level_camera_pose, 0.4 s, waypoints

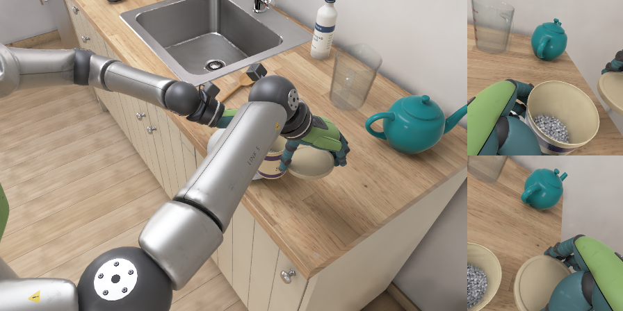R 147 564 501, -2 100 3, 93 1 37, 89, tips 16 -4 125, 21 101 126, 4 98 125, -13 96 122, -27 98 106. L 80 633 579, 51 59 -62, -77 0 -64, 69, tips 16 -6 124, 21 -90 125, 4 -90 126, -13 -84 122, -28 -85 109. Camera 1630, 0 74 67, 100 0 0
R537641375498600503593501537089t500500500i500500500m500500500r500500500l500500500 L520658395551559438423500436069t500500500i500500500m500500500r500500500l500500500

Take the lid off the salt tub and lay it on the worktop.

R543661371497600506593501536074t499513502i498497501m501494500r500498500 L512659408559559445431500427054t500482499i499511500m500506499r501503500
